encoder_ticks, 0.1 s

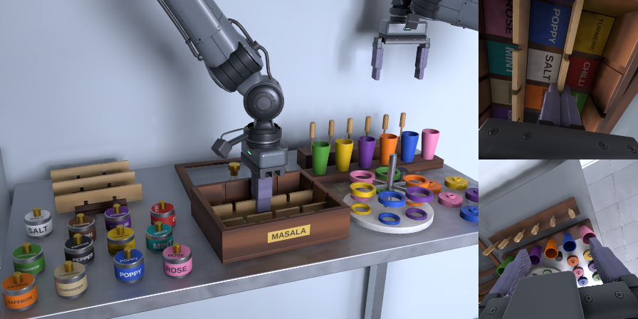R joints 10 1 -44 105 21 -112 24, 377 -5 217, 0 0 -100, 0 -100 0, 94. L joints 1 74 -82 115 -12 -40 22, 84 353 36, 0 0 -100, 96 28 0, 5. Torso joints 755. Base. Camera -786 469 479, 92 -8 -37, -8 -100 0
2157,2065,1542,3239,2289,775,2322,94,2064,2891,1111,3355,1917,1590,2297,5,755,0,0,2048

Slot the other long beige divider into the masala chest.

2157,2065,1542,3239,2289,775,2323,94,2064,2890,1111,3353,1916,1591,2297,22,755,0,0,2048
